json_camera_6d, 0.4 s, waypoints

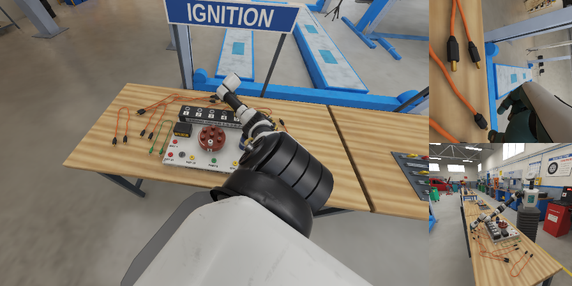R 120 -320 916, 49 23 84, -47 -74 48, 16, tips 15 25 125, 16 68 125, 6 43 75, -10 40 66, -22 39 59. Base. Head -52 55. Camera 640, 2 -55 -83
{"arm": {"position": [0.120, -0.320, 0.916], "rotation": [-0.737, 0.626, 0.254, -0.467, -0.744, 0.478], "gripper": 0.016, "thumb": [0.015, 0.025, 0.125], "index": [0.016, 0.068, 0.125], "middle": [0.006, 0.043, 0.075], "ring": [-0.010, 0.040, 0.066], "little": [-0.022, 0.039, 0.059]}, "base": [0.000, 0.000, 0.000], "head": [-0.913, 0.961]}

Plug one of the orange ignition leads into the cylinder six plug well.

{"arm": {"position": [0.124, -0.297, 0.954], "rotation": [-0.737, 0.626, 0.254, -0.467, -0.744, 0.478], "gripper": 0.016, "thumb": [0.015, 0.025, 0.125], "index": [0.016, 0.069, 0.125], "middle": [0.006, 0.043, 0.075], "ring": [-0.010, 0.041, 0.067], "little": [-0.022, 0.040, 0.059]}, "base": [0.000, 0.000, 0.000], "head": [-0.912, 0.961]}
